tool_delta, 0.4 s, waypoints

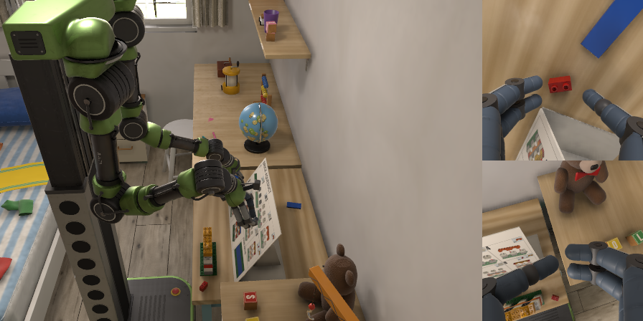R 57 893 885, 51 85 -13, -14 -7 -99, 7, tips 0 -13 130, 12 11 131, -12 12 131. L -23 1249 1440, 0 100 0, 91 0 42, 45, tips 0 31 146, 12 -30 146, -12 -31 146. Base. Camera 1305, 1 61 80, 100 -2 0

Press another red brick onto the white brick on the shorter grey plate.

R500500500500500500618t500439516i500561516m500561515 L500500500500500500499t500500500i500500501m500500500 B500500500
